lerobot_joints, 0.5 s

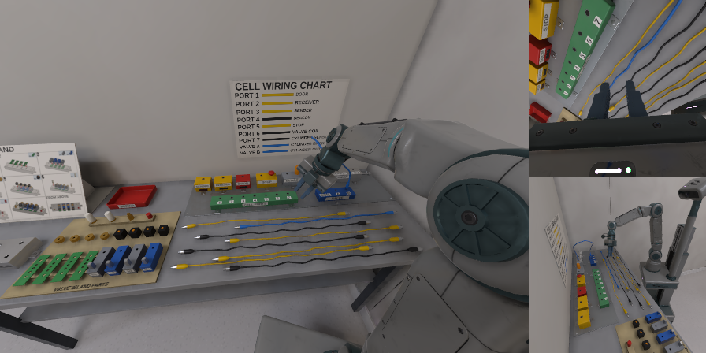R joints 9 5 21 108 23 60 31, 475 163 169, 6 39 -92, -47 -80 -37, 22. Torso joints 373. Base. Head 14 37. Camera 7 172 578, 77 20 -61, 25 -97 0
{"j1.pos": 8.8, "j2.pos": 5.5, "j3.pos": 21.1, "j4.pos": 108.3, "j5.pos": 22.5, "j6.pos": 59.8, "j7.pos": 30.9, "grip.pos": 20, "t1.pos": 373.2, "forward.pos": 0.0, "left.pos": 0.0, "turn_left.pos": 0.0, "pan.pos": 14.4, "tilt.pos": 37.3}

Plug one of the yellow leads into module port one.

{"j1.pos": 0.2, "j2.pos": 12.4, "j3.pos": 25.6, "j4.pos": 108.7, "j5.pos": 29.9, "j6.pos": 56.0, "j7.pos": 50.5, "grip.pos": 20, "t1.pos": 373.2, "forward.pos": -0.1, "left.pos": 0.0, "turn_left.pos": 0.0, "pan.pos": 14.4, "tilt.pos": 37.4}
